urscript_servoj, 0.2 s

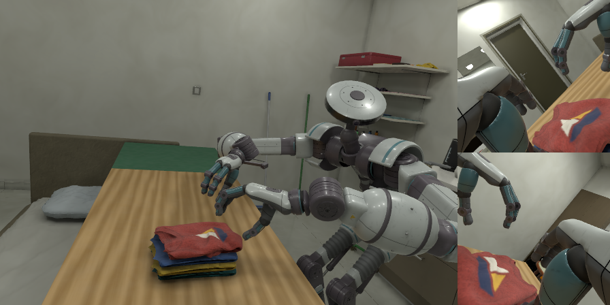R joints 114 38 -73 114 31 -53 51, 825 51 178, 51 23 -83, 67 49 55, 76, tips 21 10 153, 30 107 155, 6 106 154. L joints 106 63 -61 100 102 -32 -24, 856 245 177, 43 -36 -83, -55 63 -56, 75, tips 21 -10 153, 30 -106 155, 6 -106 154. Torso joints 275. Base. Camera 1288 917 551, -49 -84 -22, -87 47 11
servoj([1.9936, 0.6653, -1.2744, 1.9885, 0.5407, -0.9252, 0.8943]) # right
rq_move(93) # right
set_thumb([0.021, 0.010, 0.153]) # right
set_index([0.030, 0.107, 0.155]) # right
set_middle([0.006, 0.106, 0.154]) # right
servoj([1.8495, 1.1061, -1.0698, 1.7521, 1.7783, -0.5652, -0.4204]) # left
rq_move(94) # left
set_thumb([0.021, -0.010, 0.153]) # left
set_index([0.030, -0.106, 0.155]) # left
set_middle([0.006, -0.106, 0.154]) # left
set_torso([0.275])
set_base([0.000, 0.000, 0.0000])

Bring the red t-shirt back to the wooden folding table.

servoj([1.9634, 0.6161, -1.2664, 2.0424, 0.3967, -1.0800, 1.0054]) # right
servoj([1.8437, 1.1567, -1.1079, 1.8493, 1.6108, -0.4632, -0.2221]) # left
rq_move(93) # left
set_thumb([0.022, -0.010, 0.153]) # left
set_middle([0.006, -0.105, 0.154]) # left
